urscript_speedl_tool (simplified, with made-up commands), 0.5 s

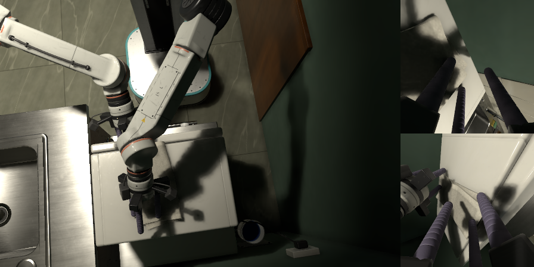R -190 949 182, 19 62 -76, -91 40 9, 57. L -154 948 -15, -1 69 -72, -9 -72 -69, 66. Camera 2038, 0 97 24, 100 -1 0

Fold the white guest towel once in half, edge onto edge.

right: speedl(in_tool([-0.017, -0.007, 0.002, 0.01, 0.01, 0.00]), a=5)
right: rq_move(175)
left: speedl(in_tool([0.020, -0.013, 0.000, 0.01, -0.07, -0.08]), a=5)
left: rq_move(178)
